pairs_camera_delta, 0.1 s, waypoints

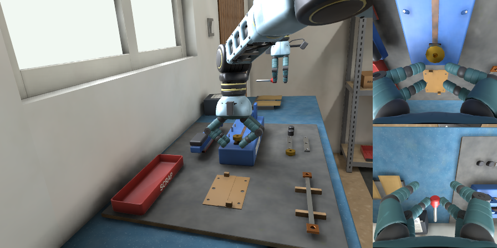R 355 -175 1006, 10 95 30, -35 32 -88, 57, tips 19 -37 131, 19 37 131, -19 16 131, -19 -16 131. L 120 62 664, 5 98 17, 93 2 -36, 29, tips 18 23 109, 19 -23 109, -19 -23 109, -19 23 109. Base. Camera 336, -10 -95 -30

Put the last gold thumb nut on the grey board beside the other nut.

R: position x=+0 y=+0 z=+1 rotation rx=+0.0 ry=+0.7 rz=+0.5 grip=+1 thumb thumb_x=+0 thumb_y=+0 thumb_z=+0 index index_x=+0 index_y=-1 index_z=+0 middle middle_x=+0 middle_y=-17 middle_z=-7 ring ring_x=+0 ring_y=+16 ring_z=-6 | L: position x=+8 y=-8 z=+20 rotation rx=+0.1 ry=-0.5 rz=-0.1 grip=-1 thumb thumb_x=+0 thumb_y=+0 thumb_z=+0 index index_x=+0 index_y=+0 index_z=+0 middle middle_x=+0 middle_y=+0 middle_z=+0 ring ring_x=+0 ring_y=+0 ring_z=+0 | base forward=+0 left=+0 turn_left=+0.0
